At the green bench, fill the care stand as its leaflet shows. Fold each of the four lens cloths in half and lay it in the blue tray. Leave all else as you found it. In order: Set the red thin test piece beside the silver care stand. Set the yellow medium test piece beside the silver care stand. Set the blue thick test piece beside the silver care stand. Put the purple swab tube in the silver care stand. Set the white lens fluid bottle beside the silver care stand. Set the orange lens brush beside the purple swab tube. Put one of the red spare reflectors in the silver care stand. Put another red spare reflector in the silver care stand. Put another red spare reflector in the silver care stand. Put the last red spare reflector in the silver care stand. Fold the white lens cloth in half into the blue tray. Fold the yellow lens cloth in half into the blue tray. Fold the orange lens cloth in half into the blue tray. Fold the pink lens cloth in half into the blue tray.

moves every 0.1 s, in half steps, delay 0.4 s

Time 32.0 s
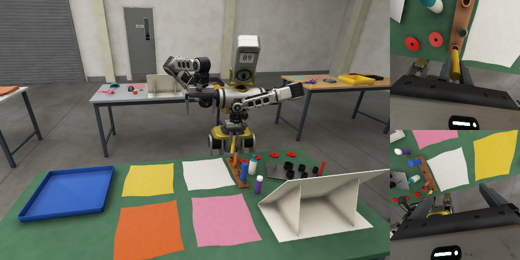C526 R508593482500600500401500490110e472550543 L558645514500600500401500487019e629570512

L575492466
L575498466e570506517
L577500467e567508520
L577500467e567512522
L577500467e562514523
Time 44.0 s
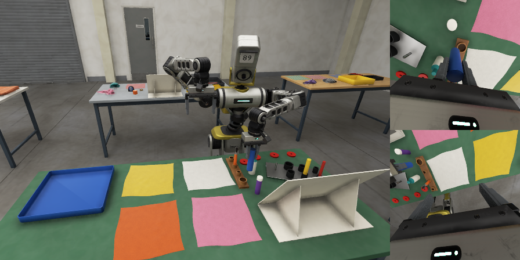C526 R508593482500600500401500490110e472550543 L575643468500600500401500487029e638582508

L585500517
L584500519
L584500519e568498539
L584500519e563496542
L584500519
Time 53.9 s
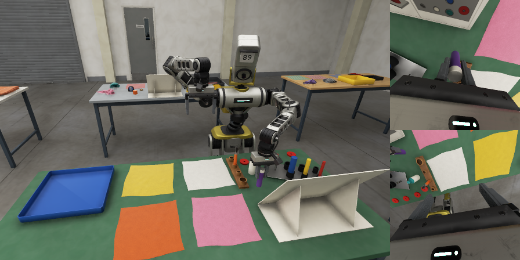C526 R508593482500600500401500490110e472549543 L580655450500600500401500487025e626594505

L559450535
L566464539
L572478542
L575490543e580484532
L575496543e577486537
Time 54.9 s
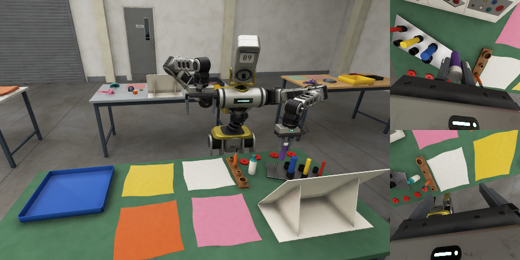C526 R508593482500600500401500490110e472550543 L612633469500600499401500487025e665577519

L575500545
L575500545
L573504543
L570516540
L565532536
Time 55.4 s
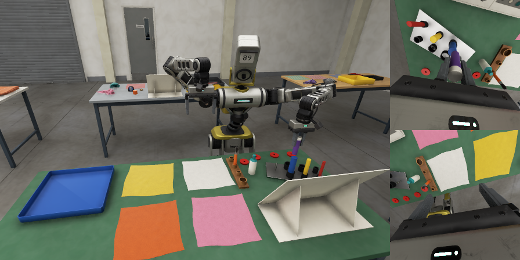C526 R508593482500600500401500490110e472550543 L633633481499600499401499487025e683579533

L547556527
L525574515e517526521
L509574505e507518506
L502566501
L500552500
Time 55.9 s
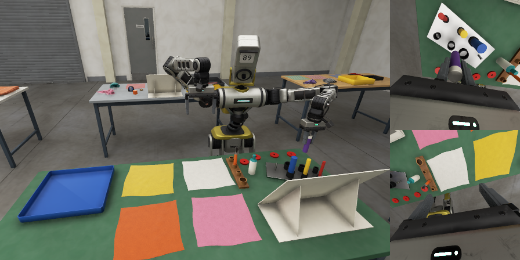C526 R508593482500600500401500490110e472550543 L650638490499600500401499487025e694585546

L499538502
L500518500
L500504500
L500500500
hold
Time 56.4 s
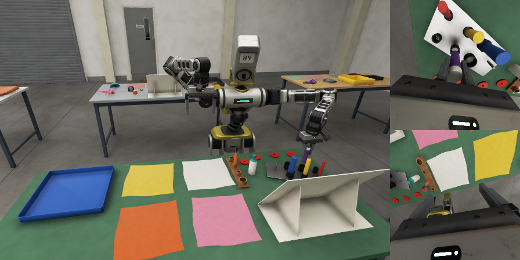C526 R508593482500600500401500490110e472550543 L652657492500600500401500487025e696591548

hold
L500504500
L500508500
L500510500
L500510500
L500510500
L500510500
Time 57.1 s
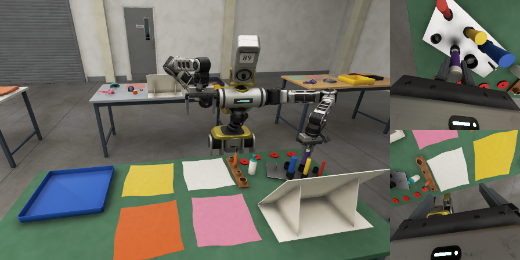C526 R508593482500600500401500490110e472550543 L652658492500600500401500487025e696592548

L501510498
L500510500
L500510500
L500510500
L500510500
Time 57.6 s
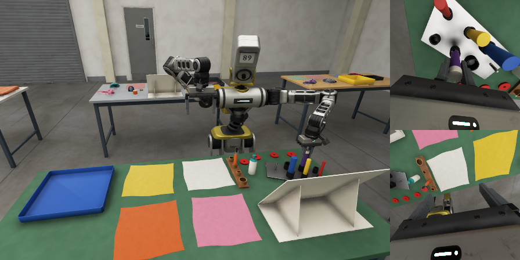C526 R508593482500600500401500490110e472550543 L652661492500600500401500487025e696593548

L500510500
L500510500
L500510500
L500512500
L500512500
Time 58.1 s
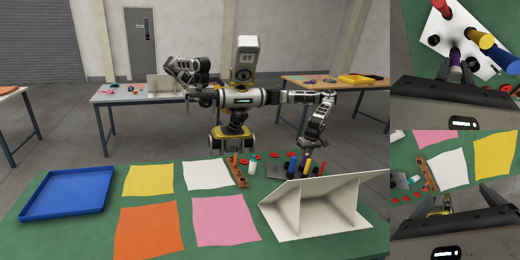C526 R508593482500600500401500490110e472550543 L652664492500600500401500487025e696594547

L500510500
L500508500
L500510500
L500510500
L500506500
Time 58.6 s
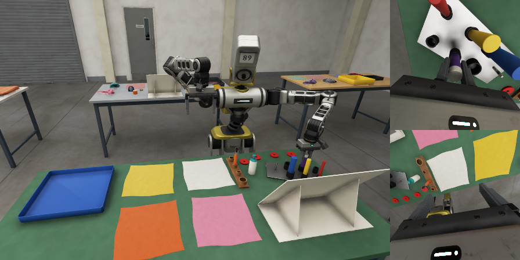C526 R508593482500600500401500490110e472550543 L652667492500600500401500487025e696595547

hold
hold
L500502500500500500525
hold
hold
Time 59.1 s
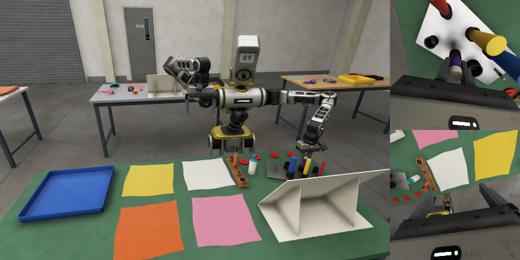C526 R508593482500600500401500490110e472550543 L652669492500600500401500487025e696596546

hold
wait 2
L500484500
L500464500
L500442500e502478509
L500428500e500470508
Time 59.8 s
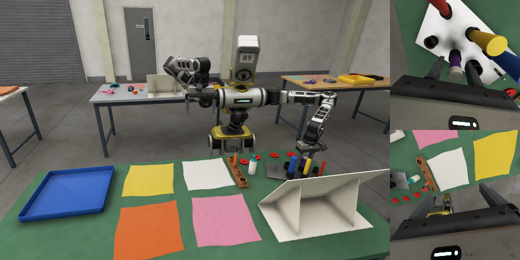C526 R508593482500600500401500490110e472550543 L652669492500600500401500487050e696596546

L494420500
L485420500
L463434498
L440454498500500500504
L424476496
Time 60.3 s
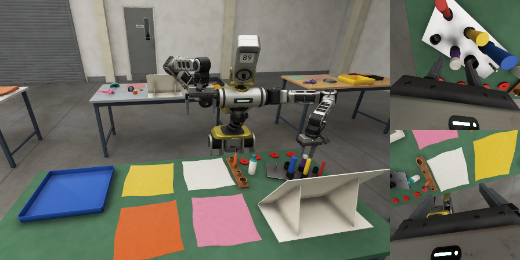C526 R508593482500600500401500490110e472550543 L652655492500600500401500487050e696590548

L416492496500500500503e460474448
L414500497
L414500497
L414500497
L414500496502500501504
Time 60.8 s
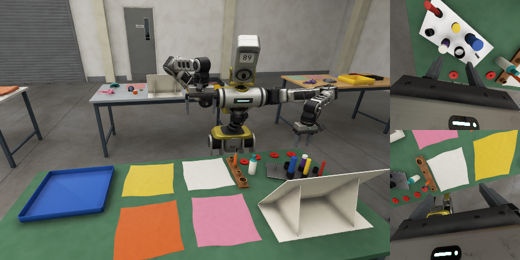C526 R508593482500600500401500490110e472550543 L637642491500600500401500487057e689583539

L414500496e442482453
L416500498
L416500498
L414500497499500502505
L414502496
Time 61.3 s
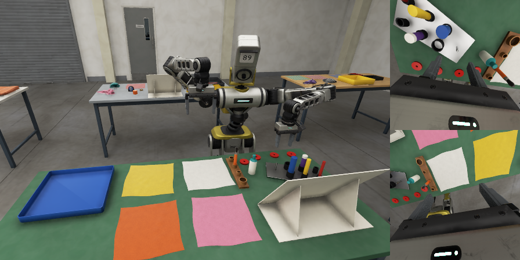C526 R508593482500600500401500490110e472550543 L613642490500600500401500487061e674579524

L418508497e429494471
L438526498e442504476
L459542497
L482544499
L494534500
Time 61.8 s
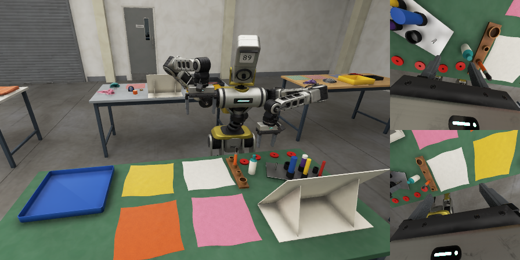C526 R508593482500600500401500490110e472550543 L589642490500600501401500487066e654577514

L500518500
hold
hold
hold
L500510500
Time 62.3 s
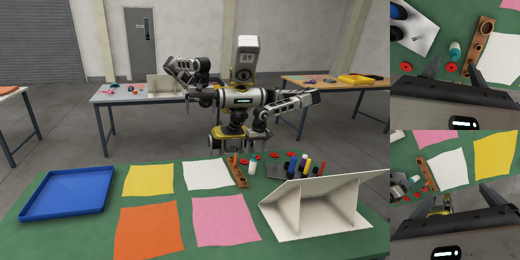C526 R508593482500600500401500490110e472550543 L582651490500600501401500487066e649582510

L502520501
L502532501
L500542500
L500546500
L500546500
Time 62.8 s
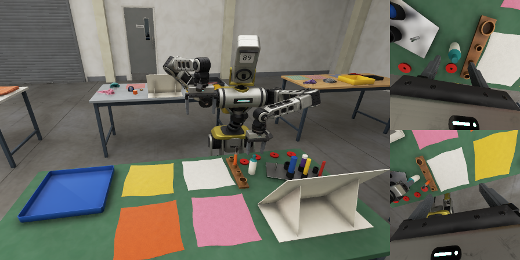C526 R508593482500600500401500490110e472550543 L582653489500600500401500487066e649582510

L500544500e491518494
L500540500
L500528500
L499520502
L500510500
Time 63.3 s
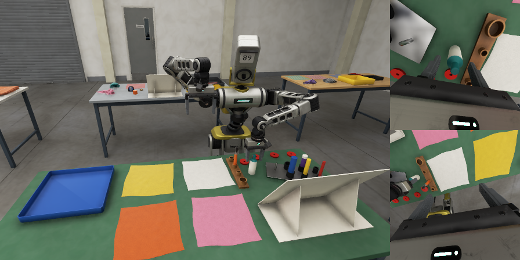C526 R508593482500600500401500490110e472550543 L582666490500600501401500487066e648589508

hold
hold
L500500500500500500493
hold
hold
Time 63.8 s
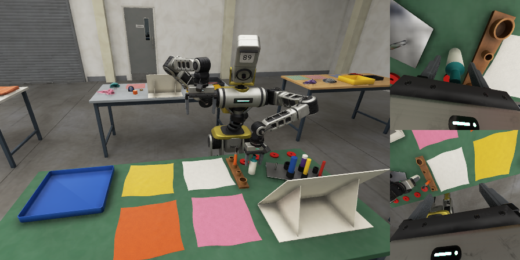C526 R508593482500600500401500490110e472550543 L582671490500600500401500487066e647591508

L500500500500500500493
hold
L500500500500500500493
hold
L500500500500500500493
hold
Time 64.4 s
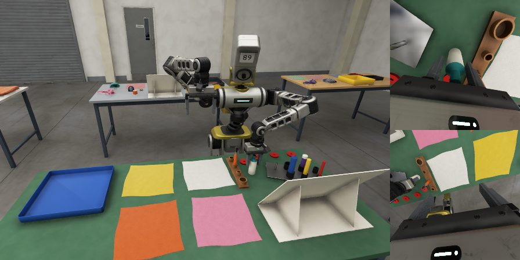C526 R508593482500600500401500490110e472550543 L582671490500600500401500487052e648591508

L500500500500500500493
hold
hold
hold
hold
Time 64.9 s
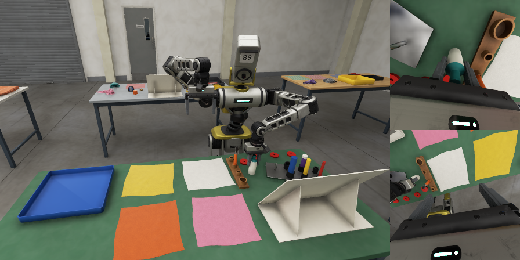C526 R508593482500600500401500490110e472550543 L582671490500600500401500487037e647591508

L500484500
L500464500
L502444501
L504430501
L516424502e518456517
L532428504
L552446508
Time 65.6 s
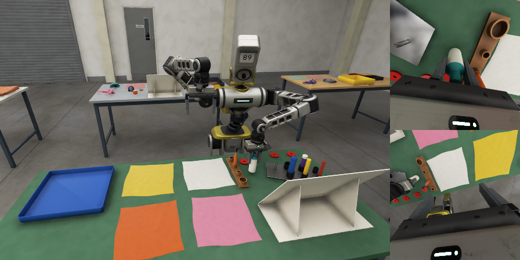C526 R508593482500600500401500490110e472550543 L582664490500600500401500487037e649588509

L568464508
L578482509
L582494510
L584500510e563502542
L582500510e562498548
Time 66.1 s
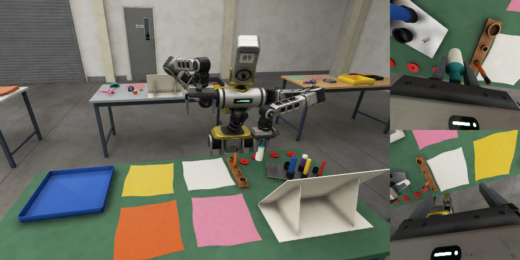C526 R508593482500600500401500490110e472550543 L591648491499600500401499487037e656580514

L582500510
L582500510
L582502512
L578508511
L561526506
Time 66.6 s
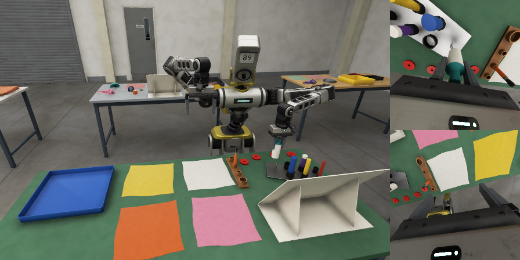C526 R508593482500600500401500490110e472550543 L616647494499600500401499487037e679581528

L540542505
L518542503
L504532501
L500518500
hold
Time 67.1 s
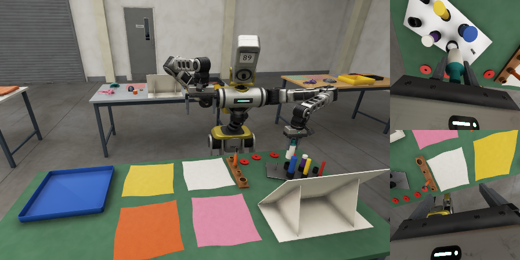C526 R508593482500600500401500490110e472550543 L635652496499600500401499487037e691587540

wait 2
L500500500
L499504502e498494499
L499508502
L498508499
L500510500
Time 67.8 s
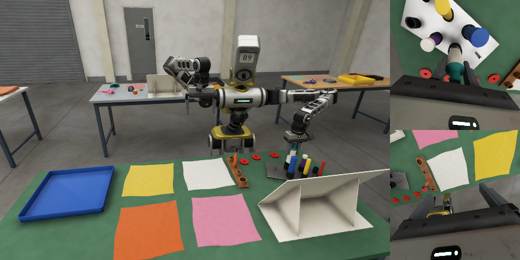C526 R508593482500600500401500490110e472550543 L635657496500600500401500487037e691589540

L500510500
L500510500
L500510500
L500510500
L500510500
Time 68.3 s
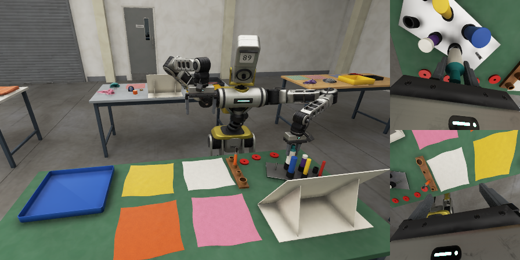C526 R508593482500600500401500490110e472550543 L635659496500600500401500487037e691589539

L500510500
L500510500
L500510500
L500510500
L500510500
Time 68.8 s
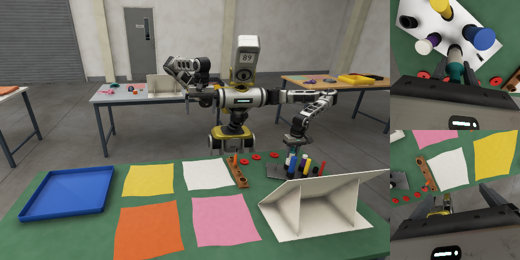C526 R508593482500600500401500490110e472550543 L635662496500600500401500487037e691590539

L500510500
L500510500
L500508500
L500510500
L500510500
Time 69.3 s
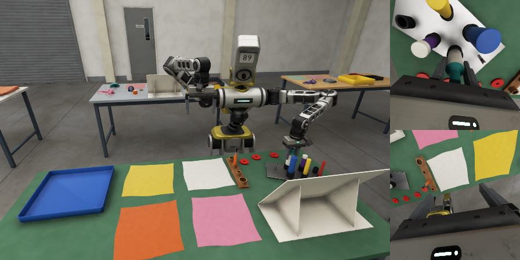C526 R508593482500600500401500490110e472550543 L635665496500600500401500487037e691592538

L500508500
hold
hold
hold
L500500500
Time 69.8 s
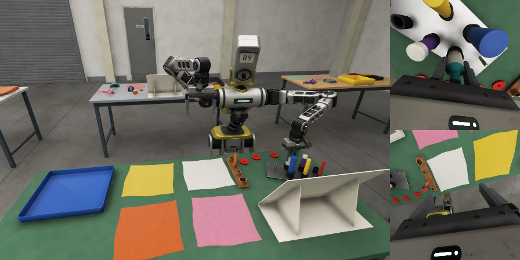C526 R508593482500600500401500490110e472550543 L635668496500600500401500487037e691593538

hold
hold
hold
L500500500500500500517
hold
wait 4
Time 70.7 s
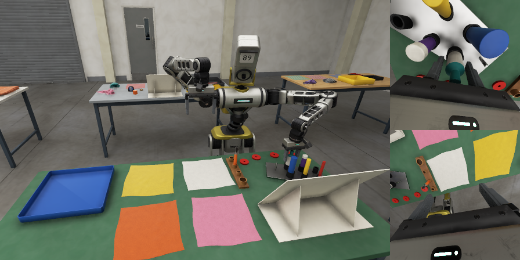C526 R508593482500600500401500490110e472550543 L635668496500600500401500487054e690593538

L500486500
L500468500
L500446500
L500432500
L499424502
L496422501
L477428500e487464494
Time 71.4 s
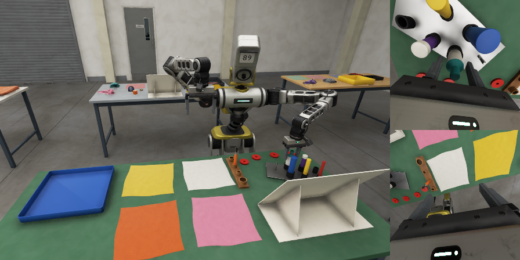C526 R508593482500600500401500490110e472550543 L635663496500600500401500487054e691591538

L456440501e475462479
L438462500e462468463
L425484501500500500497e454474455
L421498501
L418500503
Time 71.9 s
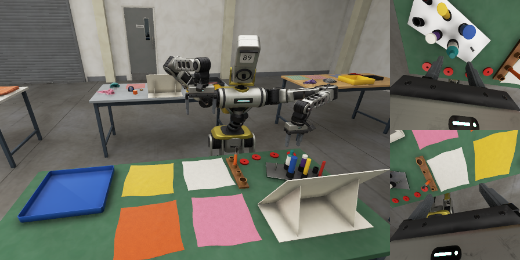C526 R508593482500600500401500490110e472550543 L630641496500600500401500487054e688582539

L418500503
L418500503
L417500502
L417500500500500500497e429484462
L419500501
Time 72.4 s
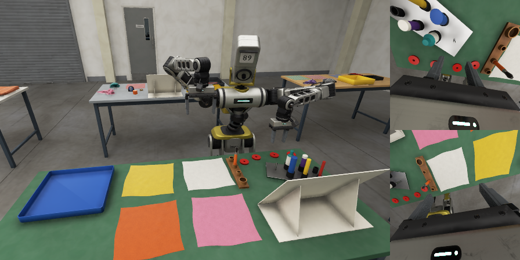C526 R508593482500600500401500490110e472550543 L608639497500600500401500487051e674576526

L419500501
L418500503
L418500503
L418500503
L421502501499502502497e426498488
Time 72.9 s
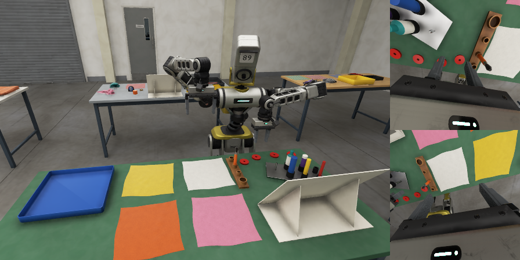C526 R508593482500600500401500490110e472550543 L585639498501600500401501487048e654573515

L432512500
L448520501
L468528502
L487528501
L498518499
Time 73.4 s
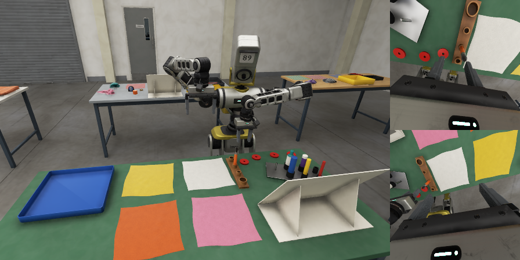C526 R508593482500600500401500490110e472550543 L564640498500600500401500488045e634574511

hold
hold
hold
L500510500
L500522500
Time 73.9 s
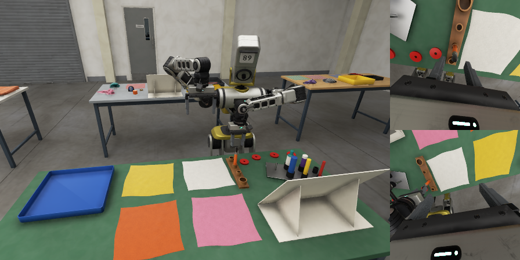C526 R508593482500600500401500490110e472550543 L559645498500600500401500488045e629577509

L501536502
L501546502
L500552500
L500552500e489522493
L500548500e491516495
L500542500
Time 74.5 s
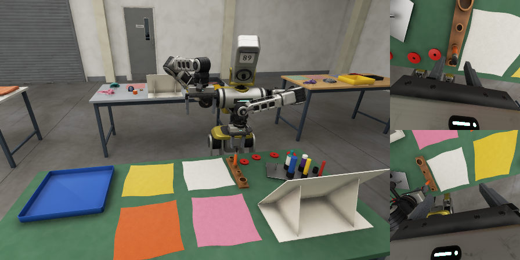C526 R508593482500600500401500490110e472550543 L560651499500600500401500488045e629581508

L500534500
L500524500
L500510500
L500502500
L500500500500500500460
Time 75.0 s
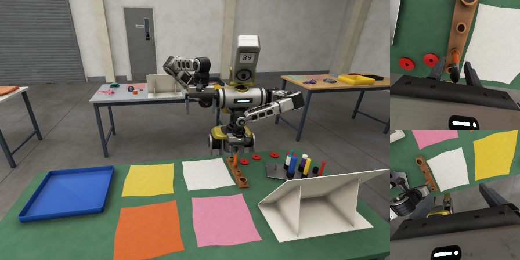C526 R508593482500600500401500490110e472550543 L559664499500600500401500488045e627585507

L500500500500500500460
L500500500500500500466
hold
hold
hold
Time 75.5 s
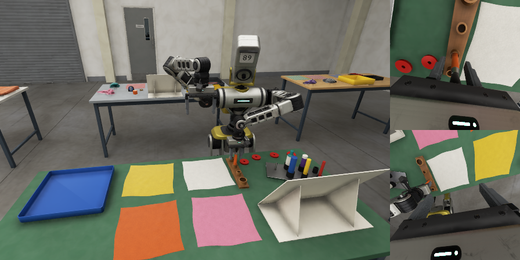C526 R508593482500600500401500490110e472550543 L559667499500600500401500488019e627587506

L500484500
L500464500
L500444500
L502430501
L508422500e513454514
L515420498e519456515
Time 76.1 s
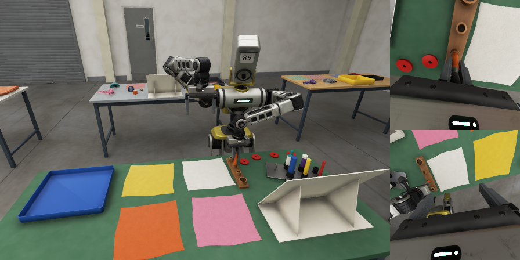C526 R508593482500600500401500490110e472550543 L559663499500600500401500488017e628585507

L528422497
L545430495
L560446493
L570460492
L576474494
